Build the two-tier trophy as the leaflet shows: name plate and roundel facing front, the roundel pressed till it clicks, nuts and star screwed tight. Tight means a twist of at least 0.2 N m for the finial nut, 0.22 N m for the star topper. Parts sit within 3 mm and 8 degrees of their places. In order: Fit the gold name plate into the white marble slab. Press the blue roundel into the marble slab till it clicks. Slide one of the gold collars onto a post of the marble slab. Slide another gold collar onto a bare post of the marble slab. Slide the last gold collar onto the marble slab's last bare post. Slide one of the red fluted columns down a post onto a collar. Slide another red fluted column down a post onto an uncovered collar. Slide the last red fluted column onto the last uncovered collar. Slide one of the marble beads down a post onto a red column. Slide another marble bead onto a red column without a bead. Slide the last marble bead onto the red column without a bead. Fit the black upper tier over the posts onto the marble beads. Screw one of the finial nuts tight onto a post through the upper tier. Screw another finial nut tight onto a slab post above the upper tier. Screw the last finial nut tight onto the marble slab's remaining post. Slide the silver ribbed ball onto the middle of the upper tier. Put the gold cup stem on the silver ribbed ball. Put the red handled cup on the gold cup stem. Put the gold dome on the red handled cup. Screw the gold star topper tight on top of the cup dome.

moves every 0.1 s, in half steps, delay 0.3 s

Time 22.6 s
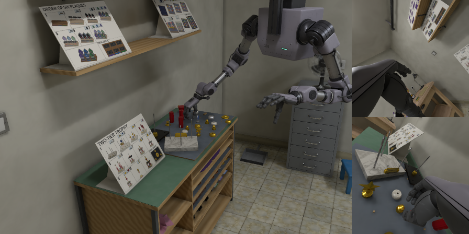C522 R513714774495600497410495456024t515527624i522566625m505566625r489540566l473537559e601619800 L593633580438565457566574517096t515512623i526395624m505394625r484394622l460398603e705636647

R511500523500520498500
R511500525500518500500
R513500525500518500500
R513500525498520498500
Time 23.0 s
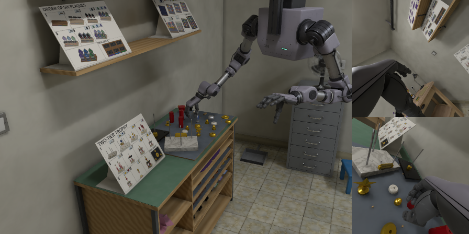C522 R515714779496600498406495468024t515527624i522566625m505566625r489540566l473537559e603618801 L593633580438565457566573517096t515512623i526395624m505394625r484394622l460398603e705636647

R511500525498520498500
R509498525500520498500
R511498525500520500500
R513500525500520500500
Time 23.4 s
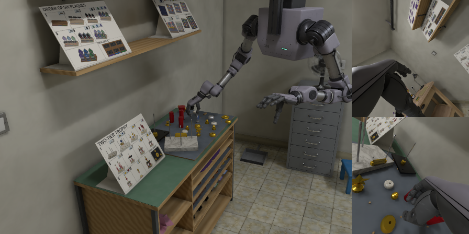C522 R518714784497600498402497481024t515527624i522566625m505566625r489540566l473537559e605617802 L593633580438565457566573517096t515512623i526395624m505394625r484394622l460398603e705636647

R513500525500518498500
R512498529500522498500
R516496539500530498500
R522498548500536498500
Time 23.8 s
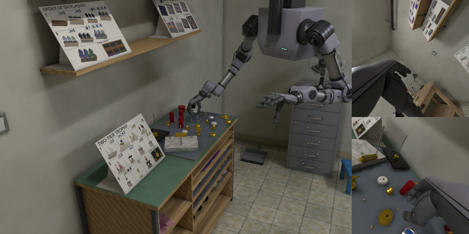C522 R520714789497600499400497494024t515527624i522566625m505566625r489540566l473537559e607615804 L593633580438565457566573517096t515512623i526395624m505394625r484394622l460398603e705636647

R523498551498538498500
R519504543499534496500
R512516529500522498500
R506520512500510498500
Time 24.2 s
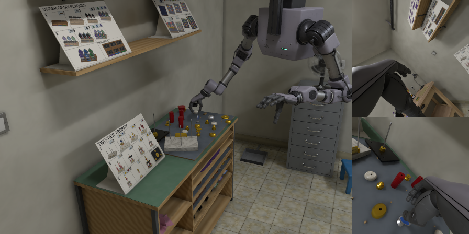C522 R524713799499600499402499520024t515527624i522566625m505566625r489540566l473537559e608611807 L593633580438565457566574517096t515512623i526395624m505394625r484394622l460398603e705636647

hold
R500502500
hold
hold
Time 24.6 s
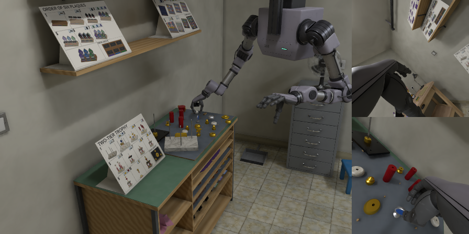C522 R526716802500600499405501530024t515527624i522566625m505566625r489540566l473537559e609613806 L593633580438565457566573517096t515512623i526395624m505394625r484394622l460398603e705636647

R502514500
R502530500
R502540498
R500540498
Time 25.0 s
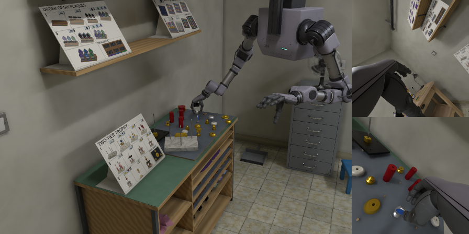C522 R526716803500600500404501530024t515527624i522566625m505566625r489540566l473537559e609613806 L593633580438565457566574517096t515512623i526395624m505394625r484394622l460398603e705636647

R500532500
R500522500
R500512500
hold
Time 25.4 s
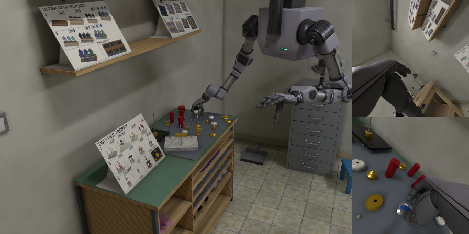C522 R526724803501600499404501530024t515527624i522566625m505566625r489540566l473537559e609620800 L593633580438565457566573517096t515512623i526395624m505394625r484394622l460398603e704636648

hold
Rt500501500i500499500m500499500
Rt500505500i500496500m500496500
hold
Ri500496500m500496500
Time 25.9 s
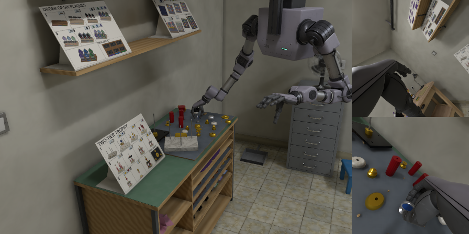C522 R526726803500600499404501530024t515527624i522566625m505566625r489540566l473537559e608622797 L593633580438565457566574517096t515512623i526395624m505394625r484394622l460398603e704636647

R500500500500498500500t500503500i500496500m500496500
Rt500503500i500496500m500496500
Rt500503500i500495500m500496500
Rt500504500i500495500m500496500
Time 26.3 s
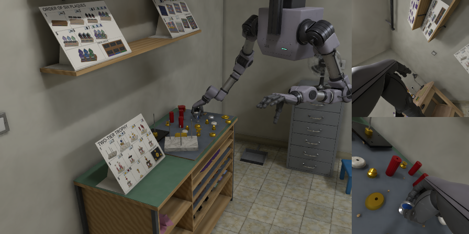C522 R526726803500600499404501530015t515532624i522562625m505562625r489540566l473537559e608622797 L593633580438565457566573517096t515512623i526395624m505394625r484394622l460398603e705636647

Rt500504500i500495500m500496500
Rt500504500i500495500m500496500
Rt499500500i500495500m500495500
Rt500506498i500496499m500497499
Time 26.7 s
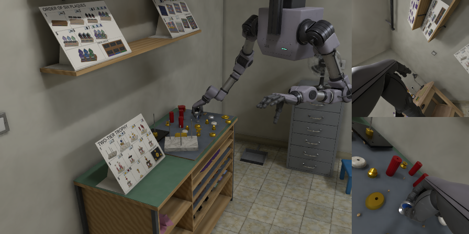C522 R526726803500600499404501529006t515536624i521556625m505557625r489540566l473537559e608622798 L593633580438565457566573517096t515512623i526395624m505394625r484394622l460398603e705636647

Rt502521491i499490495m500492495r500500498l500500498
Rt505535482i499485492m500487491r500500497
R500498500t506537480i499482491m500485491l500500497
R500488500i498481490r500500497
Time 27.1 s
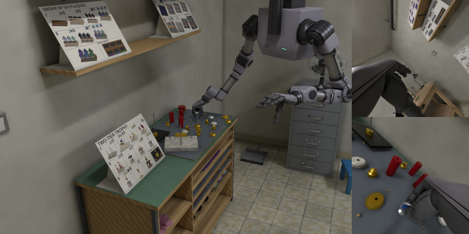C522 R526726803500600499404501529003t515536624i521553626m505554625r489540566l473537559e608622798 L592633580438565457566574517096t515512623i526395624m505394625r484394622l460398603e705636647

R500476500t505534482m500484491r500500497l500500498
R500462502l500500498
R500458500r500500497l500500498
R500462500
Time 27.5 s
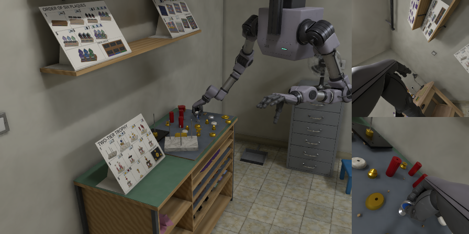C522 R526723803500600500404501529000t515539623i521554625m505554624r489540561l473537556e609620800 L593633580438565457566574517096t515512623i526395624m505394625r484394622l460398603e705636647

R500474500t506534482r500501497l500501498
R498486498
R500494500
Ri498480490r500501499l500501498
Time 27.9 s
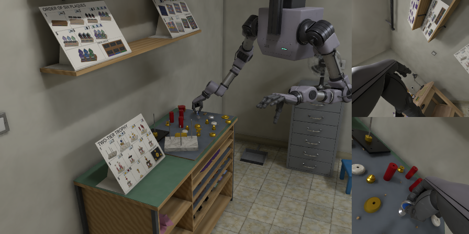C522 R526717803500600500404501529000t515540623i521554625m505554625r489540559l473537554e609614805 L593633580438565457566574517096t515512623i526395624m505394625r484394622l460398603e705636647

hold
R498498498500498500500
R493490484500488502500
R489480469500476502500r500501499l500501499
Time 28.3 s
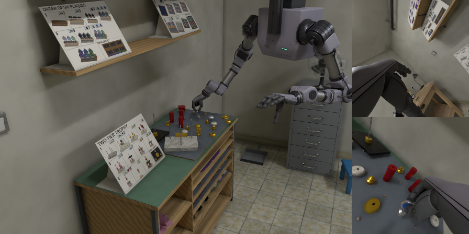C522 R526715803500600499404501529000t515540623i521554625m505554625r488542557l473539552e609612806 L593633580438565457566573517096t515512623i526395624m505394625r484394622l460398603e705636647

R484474455500468502500
R479474448498464502500
R476478443498460502500
R478482444498460502500
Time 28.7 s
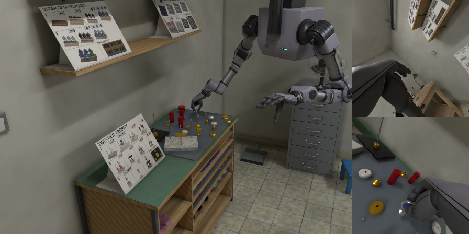C522 R525713798500600499402500518000t515540623i521554625m505554625r488543556l472540551e608611807 L593633580438565457566574517096t515512623i526395624m505394625r484394622l460398603e705636647

R482490453498466502500
R486494464498476502500
R487498468500480502500
R487498468500480502500
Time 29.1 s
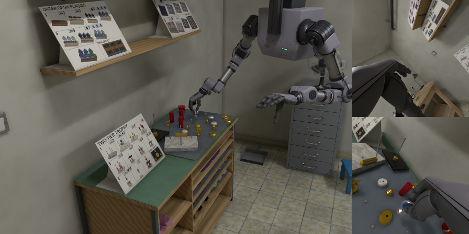C522 R520708787499600498400499490000t515540623i521554625m505554625r488543556l472540550e606610809 L593633580438565457566574517096t515512623i526395624m505394625r484394622l460398603e704636647

R489498469500480502500
R488498471500480500500
R488500471500480500500
R487500468498480500500
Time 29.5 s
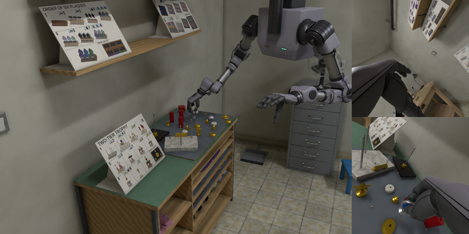C522 R518708780498600497403497475000t515540623i521554625m505554625r488543556l472540550e604612807 L593633580438565457566574517096t515512623i526395624m505394625r484394622l460398603e704636648

R487500468498480502500
R487498468500480502500
R488500471500480500500
R488500471500480500500
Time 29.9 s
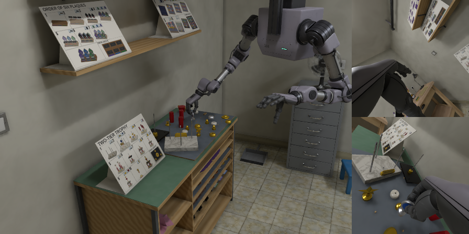C522 R515708773498600496408497462000t515540623i521554625m505554625r488543556l472540550e602614805 L593633580438565457566573517096t515512623i526395624m505394625r484394622l460398603e704636648

R486498470500480502500
R489498469500480502500
R487500468498478500500
R487500468498478500500
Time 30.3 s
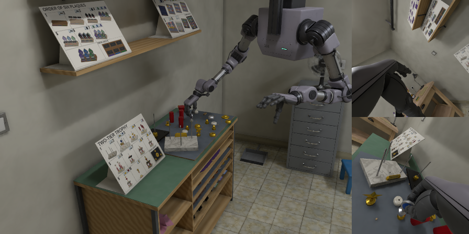C522 R513708767498600495414496449000t515540623i521554625m505554625r488543556l472540550e599615804 L592633580438565457566574517096t515512623i526395624m505394625r484394622l460398603e704636648

R481500459500472502500
R478500446500466502500
R476500437498460502500
R476498437498460502500
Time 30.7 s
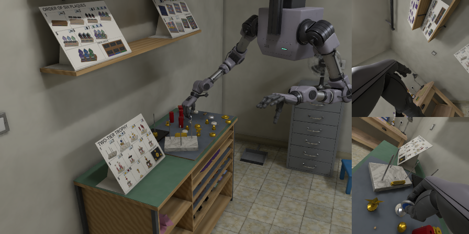C522 R510708760498600494423494436000t515540623i521554625m505554625r488543556l472540550e594617802 L592633580438565457566574517096t515512623i526395624m505394625r484394622l460398603e704636648

R475498439500460502500
R475498439500460502500
R474500436498458502500
R473500438498460502500
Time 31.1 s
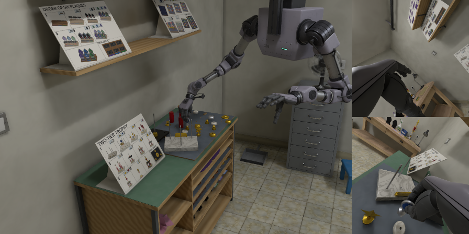C522 R505708748498600492443493418000t515540623i521554625m505554625r488543556l472540550e587622794 L592633580438565457566573517096t515512623i526395624m505394625r484394622l460398603e704636648

R473504438498460502500
R475510439500460502500
R477518439500460502500
R478522444500462502500t507533483i498479490m500483490
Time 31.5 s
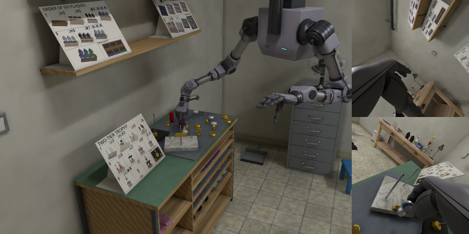C522 R500708734499600490470491405000t515540623i521554625m505554625r488543556l472540550e578628782 L592633580438565456566574517096t515512623i526395624m505394625r484394622l460398603e704636648

R483526457500470500500
R488526473500480500500
R496518489500490500500
R498506498
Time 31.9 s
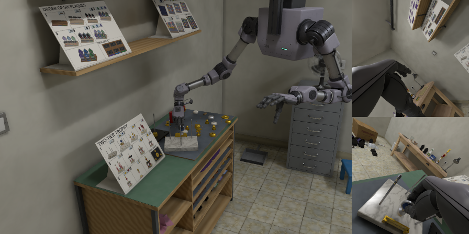C522 R496712722500599489497489401000t516540623i521555625m505554624r488543556l472540550e566631764 L593633580438565456566574517096t515512623i526395624m505394625r484394622l460398603e704636648

hold
hold
R498508500500492498500
R496516499501486496500
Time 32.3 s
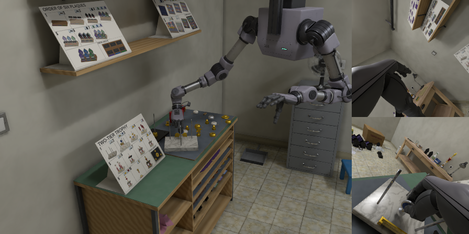C522 R495715720501599489504489401000t516540623i521555625m505553624r488543556l472540550e560630755 L593633580438565457566573517096t515512623i526395624m505394625r484394622l460398603e704636648

R495514497500488498500
R498512500t504533483i498478489m500485491
hold
R502504500
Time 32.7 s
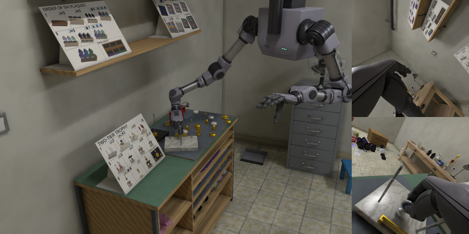C522 R494717720503599489510489401000t516540623i521555625m505553624r488543556l472540550e553627749 L592633580438565457566574517096t515512623i526395624m505394625r484394622l460398603e704636648

hold
hold
R500502500
R500506500
R500508500
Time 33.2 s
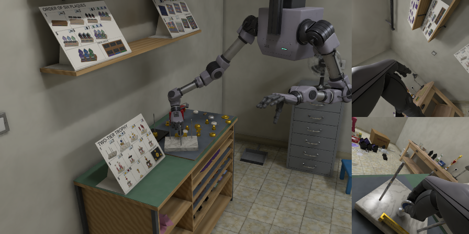C522 R494718720503599490511489401000t516540623i521555625m505553624r488543556l472540550e552626748 L592633580438565457566574517096t515512623i526395624m505394625r484394622l460398603e705636647

R500508500
R500506500
hold
hold
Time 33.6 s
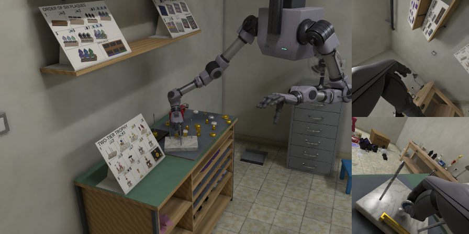C522 R494719720503599490511489401000t516540623i521555625m505553624r488543556l472540550e550625747 L592633580438565457566574517096t515512623i526395624m505394625r484394622l460398603e705636647

R500500500
R500498500
R500498500
R500498500
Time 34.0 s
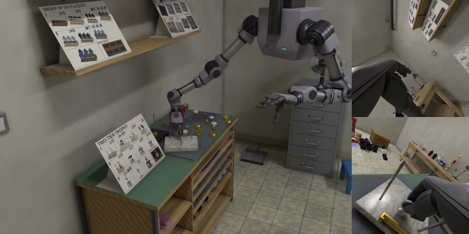C522 R494719720503599490511489401000t516540623i521555625m505553624r488543556l472540550e549624746 L593633580438565457566573517096t515512623i526395624m505394625r484394622l460398603e705636648

hold
hold
R500500500t503525488i499483492m500488493
Rt501509497i500494498m500496498
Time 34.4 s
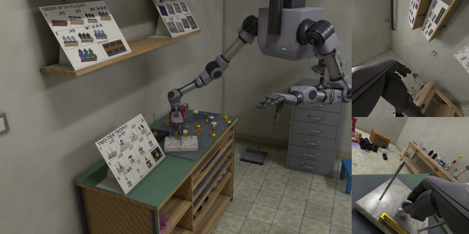C522 R494719720503599490511490401000t516540624i521555625m505553624r488543556l472540550e551625747 L593633580438565457566573517096t515512623i526395624m505394625r484394622l460398603e705636647

Rt500499500i500501500m500501500
R500498502
R500484502i500501500m500501500
R499466504t500500499
R503446523500506498500t500498499i500502499m500502499
R508438547499516494500t500493500i501507499m500507499r500499503l500499503
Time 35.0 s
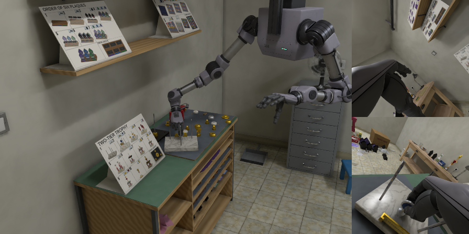C522 R494719720503599490511490401004t516537624i521557626m505555625r488543556l472540550e551625747 L592633580438565457566574517096t515512623i526395624m505394625r484394622l460398603e705636647

R514440573500522492500t499492501i501508499m500509500r500499505l500499504
R520448585498528489500i501506500m500506501r500499505l500499505
R532458585499532487500r500499506l500499505
R550468579499532487500i500500501r500499505l500499504
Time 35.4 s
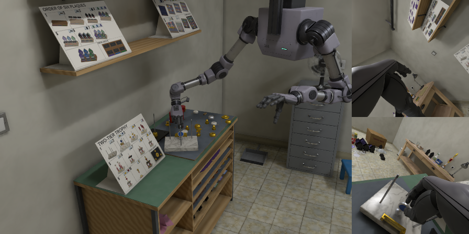C522 R495708726505599490504490401012t516534623i522561625m505560624r488542557l472539552e560629760 L592633580438565457566573517096t515512623i526395624m505394625r484394622l460398603e705636647

R574486562499534487500r500499504l500499503
R588504539499532487500i500499500l500499502
R593524505499532487500r500499501
R589536479498532489500l500500501
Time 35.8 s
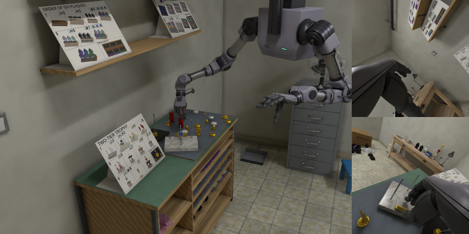C522 R503699743510599489481491402020t515529624i522565625m505564625r489541564l473538558e570623784 L592633580438565457566574517096t515512623i526395624m505394625r484394622l460398603e705636647

R580542465498530489500r500500501
R568540462500526492500
R550530470501518494500
R531520480501512496500
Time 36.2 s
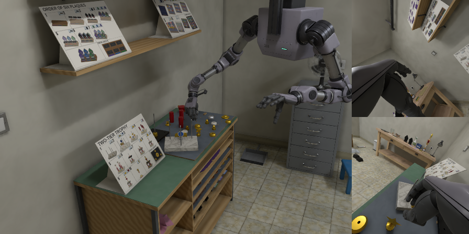C522 R522705743515598485459493409020t515529624i522564625m505564625r489540566l473537559e585618798 L593633580438565457566573517096t515512623i526395624m505394625r484394622l460398603e705636647

R514510493
hold
R500500500
hold
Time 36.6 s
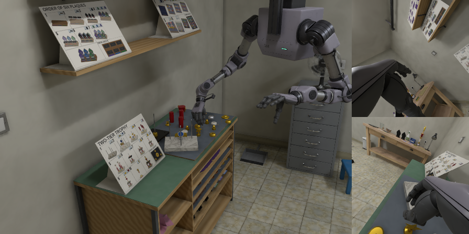C522 R532710737518597484447495415020t515529624i522564625m505564625r489540566l473538560e597623795 L593633580438565457566573517096t515512623i526395624m505394625r484394622l460398603e704636647

hold
Rt500496501i501506502m500497498
Rt500483502i502519503m500486486
Rt500469501i503530501m500480468
Rt500467499i503532498m500486460
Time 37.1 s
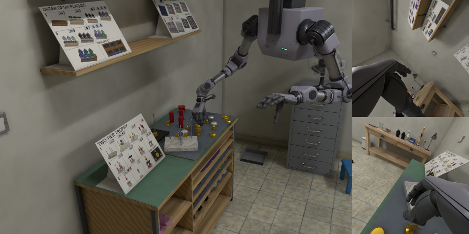C522 R532710737518597484448495415020t515529624i522564625m505564625r489540566l473538560e597623795 L593633580438565457566574517096t515512623i526395624m505394625r484394622l460398603e705636647

Rt500474497i502523497m500494466
Rm500500482
Rm500499492
Ri500501500m500500497
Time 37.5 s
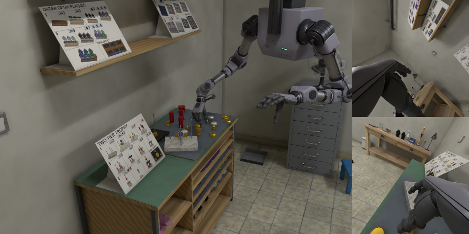C522 R532710737518597484448495415059t515497625i525598626m505544587r489540566l473538560e597623795 L593633580438565457566574517096t515512623i526395624m505394625r484394622l460398603e705636647

hold
hold
R517502508498506498500t500507501i499493501
R533510516499514494500t500511501i499490501
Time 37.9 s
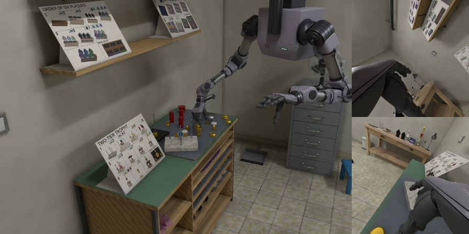C522 R532710737518597484448495415071t515488623i526605624m505544575r489540566l473538560e597623795 L593633580438565457566573517096t515512623i526395624m505394625r484394622l460398603e705636647

R550534524500522492500t500513501i499489501
R556554525500526490500t500511498i499490499
R556568525500528490500t500511492i499490494
R550568524500528490500t500511487i499490489
